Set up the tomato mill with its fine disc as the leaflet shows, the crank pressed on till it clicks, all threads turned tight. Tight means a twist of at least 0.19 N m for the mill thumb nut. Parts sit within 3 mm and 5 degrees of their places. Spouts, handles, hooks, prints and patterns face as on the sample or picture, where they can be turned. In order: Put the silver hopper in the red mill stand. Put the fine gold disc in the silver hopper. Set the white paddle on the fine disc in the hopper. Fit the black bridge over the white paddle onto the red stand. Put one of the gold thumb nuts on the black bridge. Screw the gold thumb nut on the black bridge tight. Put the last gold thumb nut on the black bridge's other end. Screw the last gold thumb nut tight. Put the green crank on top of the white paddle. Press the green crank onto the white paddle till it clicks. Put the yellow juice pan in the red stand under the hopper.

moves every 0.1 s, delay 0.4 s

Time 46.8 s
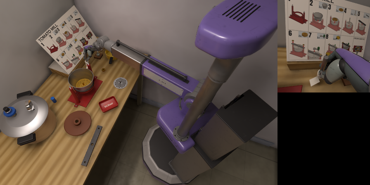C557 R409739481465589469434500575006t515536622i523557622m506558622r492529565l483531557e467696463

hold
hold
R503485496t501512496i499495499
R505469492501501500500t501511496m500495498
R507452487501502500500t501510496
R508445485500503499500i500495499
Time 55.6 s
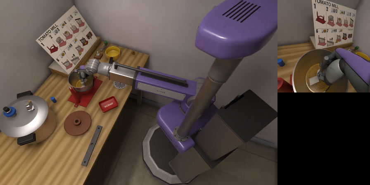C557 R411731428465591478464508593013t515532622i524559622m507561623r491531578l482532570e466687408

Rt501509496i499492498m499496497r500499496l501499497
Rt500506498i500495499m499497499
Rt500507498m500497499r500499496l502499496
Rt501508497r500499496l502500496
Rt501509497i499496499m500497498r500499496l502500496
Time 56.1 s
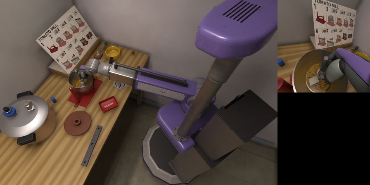C557 R411731428465591478464508593010t515534623i524560622m507558623r491531578l482532570e466687408

Rr500499496l501499496
R501499500500498500500t501509497r500499496l501499496
R501499501500495500500r500499496
R500499501500492500500t501510497r500499496l500500498
R500499501500491501500m500496499r500499496l500501498
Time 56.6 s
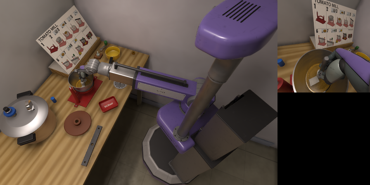C557 R411732428465591478464508593007t515534622i524556622m507557623r492530573l483531564e466687408

R500499501500492501500r500500496
Rl500501498
R501499500t501511496i499495498r500500497
Rr500500497
Rm499496498
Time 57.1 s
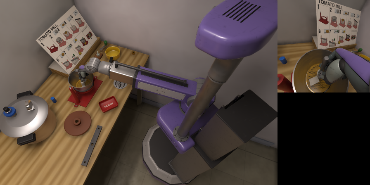C557 R411732428467591475456508590007t515535622i524556622m506557622r492528568l483530559e467687410

Rt501508497i499496499m500497498
Rt500503499i500499500m500499499r500501500
Rt500499500i499500500m501500500r500500501
Ri500501500m500501500
Rt500499500
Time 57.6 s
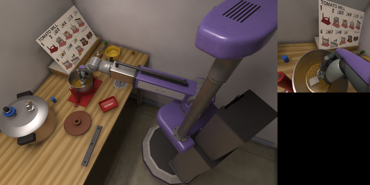C557 R411732428467591474453508588007t515535622i524556621m506557623r492528564l483531556e468687411

Rt500499500i500501500m500501500
Rt500497500i500503500m500503500
Rt500493500i500508501m500509501r500500503l500499504
Rt500494500i500510501m500509500r499501505l499500505
Rr500501505l499501509
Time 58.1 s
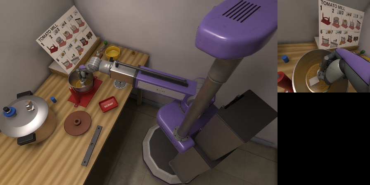C557 R411732428467591474453508588010t515533622i524558622m507559622r492528566l483531556e468687411

Rl500501506
Rr500501503
Ri500499500r499501503l500501502
Ri500499500r499501503l500501502
Rr500501503l500501502
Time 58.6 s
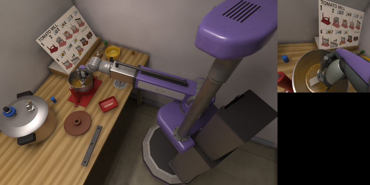C557 R411732428467591474453508588026t515527622i524568623m507568623r492529570l482531562e468687411

Rr500501503l500501502
Rl500500504
hold
R503495501r500500501l500500501
R505488503l500500501
R510476507
R514463511
R517452513
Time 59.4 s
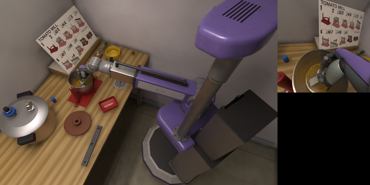C557 R411732428467591474453508588027t515526622i524568623m507569622r491531578l482532570e468687411

R517445513
R515448501501498499500t500496500i500505500m500504500
R511459482502495498500t500493500i500508500m500508500
R509479461503491496500t500490500i500511500m500510500
R509497448504488495500t500492500
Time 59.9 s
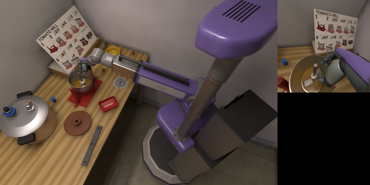C557 R416716432467591474453508588027t515526622i524568623m507569622r491531578l482532570e472677414

R510511442505487495500
R510518441505486496500
R510520441505486496500
R510521441505486496500
R509521442505487496500
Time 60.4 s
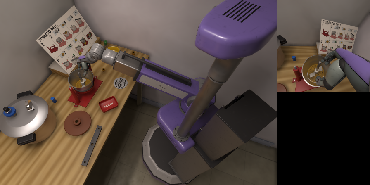C557 R421704418475594475443507582048t515516622i524579623m507579623r491531578l482532570e475663406

R510522442505487496500
R510522442505487497500
R510522443505487497500
R509523443505487497500
R509525443506487497500
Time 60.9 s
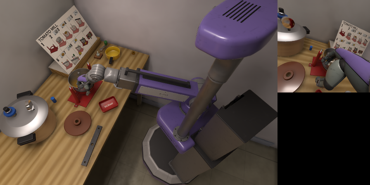C557 R425715390487597480427504568050t515515622i524580623m507580623r491531578l482532570e479671384

R509527444506487498500
R509530446505488498500
R509532447505488499500
R510534449505488499500
R510537452505489499500
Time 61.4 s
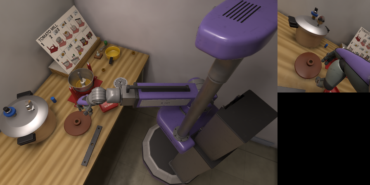C557 R429727362495599488414502551050t515515622i524580623m507580623r491531578l482532570e482680363

R509539456504490499500
R507537465503492500500
R505532477502494500500
R503523489
R501512496
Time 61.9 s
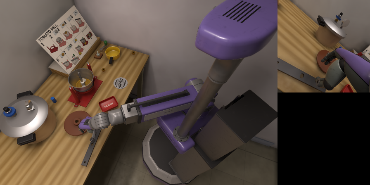C557 R433744337499600497406500534050t515515622i524580623m507580623r491531578l482532570e485692343

hold
R500499501500500500500
hold
hold
hold
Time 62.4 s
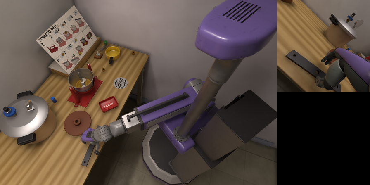C557 R434756329499600500404499527050t515515622i524580623m507580623r491531578l482532570e486704335

hold
R500499502
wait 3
R503510501
R504520502t500502500i500497500m500499500
R504523502t500505500i500494500m500496500
R502518501
R501510501i500495500m500496500
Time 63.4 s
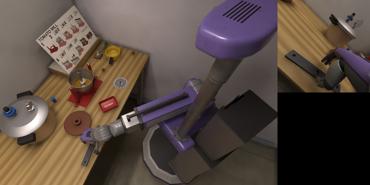C557 R434755329499600500404499527050t515515622i524580623m507580623r491531578l482532570e486704335

Ri500496500m500496500
Ri500496500m500496500
Rt500503500i500496500m500496500
Rt500504500i500496500m500496500
Rt500505500i500496500m500496500
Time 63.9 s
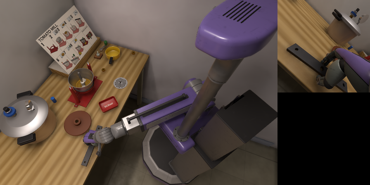C557 R435764329499600500404499527039t515520622i524573623m507575623r491531578l482532570e487711335

Rt500505500i500496500m500496500
R500500500t500505500i500496500m500496500
Rt499500500i499501500m500496500
Rt500506499i499498500m499499500r500500499l501500500
Rt501513496i499494498m499496498r500499496l501500498
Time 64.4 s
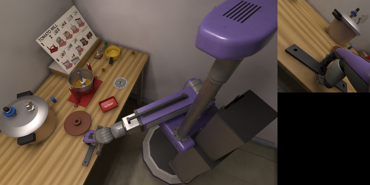C557 R435764329500600500404500527031t515522622i524568623m507569623r491531578l482532570e487711335

Rt502520494i499490498m499493497l502499496
Rt502520494m500492497r500499496
Ri499490498m500491497r500499496l502499496
Rr500499496l501499496
R501493501r500499496l501499496
R501480501r500499496l501500496
R501470501r500499496l501500497
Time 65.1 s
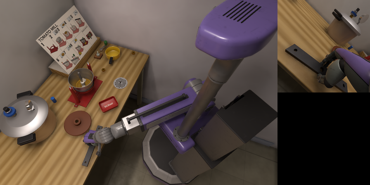C557 R435764329500600500404500527027t515524622i524566623m506567623r492530575l483531567e486711335

R500467501r500499496l501500497
R500474501r500499496l500500498
R500485501
Rt503519495r500500497l500501499
hold
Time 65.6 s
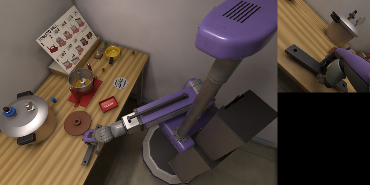C557 R435758329499600500404499527027t515524622i524566623m506567623r492529570l484530560e487706335

hold
R500486504t502516495i498491498m500492497r500501497
R498472510t501514496i498492498m500493498
R495460522t501513496i499493498m499494498
R491458534500501500500t501512497i499493499m499495498
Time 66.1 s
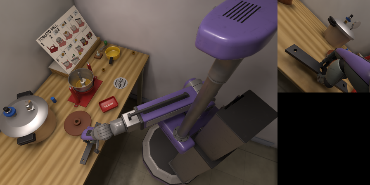C557 R435752329499600500404499527027t515524622i524566623m506567623r492528566l483531557e487701335

R489459545500502500500
R487463550500502500500t501511497i499493499
R487469552500502500500
R486471554500503500500t501510498i499494499
R486473556m500496499
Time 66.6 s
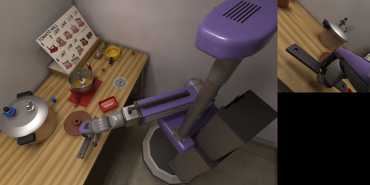C557 R433739336499600500404499528027t515524622i524567623m506567623r492529564l483531557e485691341

R486474556500503501500
R485475556501503501500
R485476556501503501500
R485477557
R485479557500502500500
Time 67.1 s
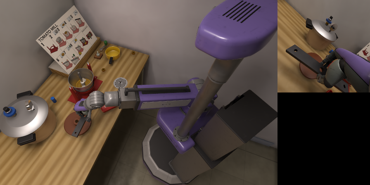C557 R427724361500600499405500531028t515524622i523566623m506567622r492529564l483531557e479678360

R485480558500503500500
R485482557501503501500
R486485558501503501500
R486487558501503501500
R486491558
